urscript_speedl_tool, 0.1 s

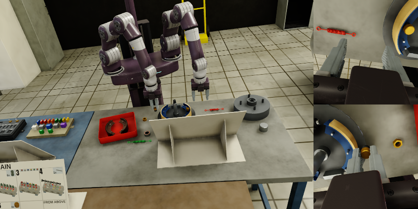R -125 782 1165, 0 100 0, -100 0 7, 17. L 140 777 1196, -1 99 12, -100 -1 6, 65. Base. Camera 1773, -8 55 83, 99 15 0

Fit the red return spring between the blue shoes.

speedl(in_tool([-0.041, -0.115, 0.003, 0.00, 0.00, 0.00]), a=5) # right
rq_move(255) # right
speedl(in_tool([-0.060, -0.188, 0.142, -0.01, -0.32, 0.01]), a=5) # left
rq_move(79) # left
set_base([0.000, 0.000, 0.00])
